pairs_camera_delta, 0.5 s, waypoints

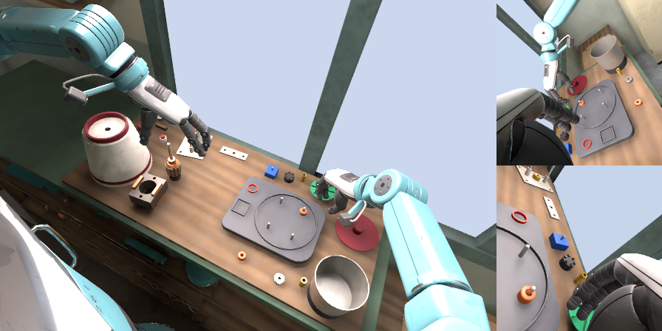R 193 90 710, -9 61 79, -32 -77 56, 26, tips 15 27 124, 24 68 125, 6 67 125. L -147 -41 573, -7 65 76, -99 -16 4, 96, tips 15 12 123, 21 -106 124, 4 -106 125. Base. Camera 657, 7 -64 -76

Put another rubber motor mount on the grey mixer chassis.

R: position x=+87 y=-9 z=+20 rotation rx=-2.6 ry=+26.1 rz=+30.3 grip=+1 thumb thumb_x=+0 thumb_y=-1 thumb_z=+0 index index_x=+0 index_y=+1 index_z=+0 middle middle_x=+0 middle_y=+0 middle_z=+0 | L: position x=+0 y=+0 z=+0
